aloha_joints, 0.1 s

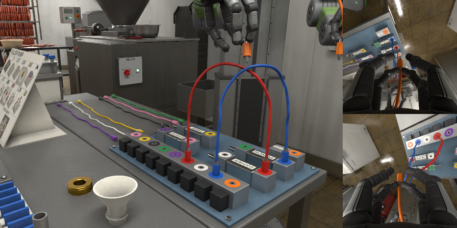R joints 18 -1 78 52 139 154 -89, 567 -254 330, 29 29 -91, -89 -26 -37, 23, tips 18 -19 147, 18 19 146, -18 9 146, -18 -10 146. L joints -13 -14 72 80 141 149 -21, 496 13 324, 27 -42 -87, 95 27 16, 23, tips 18 20 147, 18 -19 147, -18 -9 146, -18 10 146. Torso joints 830. Base. Camera 1140 -419 355, -96 6 -29, 7 100 0
[-0.233, -0.253, 1.260, 1.388, 2.464, 2.598, -0.370, 0.18, 0.018, 0.020, 0.147, 0.018, -0.019, 0.147, -0.018, -0.009, 0.146, -0.018, 0.010, 0.146, 0.315, -0.014, 1.357, 0.913, 2.421, 2.696, -1.558, 0.18, 0.018, -0.019, 0.147, 0.018, 0.019, 0.146, -0.018, 0.009, 0.146, -0.018, -0.010, 0.146, 0.830, 0.000, 0.000, 0.000]

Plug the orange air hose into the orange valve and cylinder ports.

[-0.239, -0.257, 1.263, 1.391, 2.458, 2.599, -0.367, 0.18, 0.018, 0.020, 0.147, 0.018, -0.018, 0.147, -0.018, 0.042, 0.097, -0.018, -0.041, 0.098, 0.321, -0.020, 1.361, 0.916, 2.423, 2.699, -1.562, 0.18, 0.018, -0.020, 0.147, 0.018, 0.020, 0.146, -0.018, -0.043, 0.095, -0.018, 0.042, 0.097, 0.830, 0.010, 0.019, 0.064]
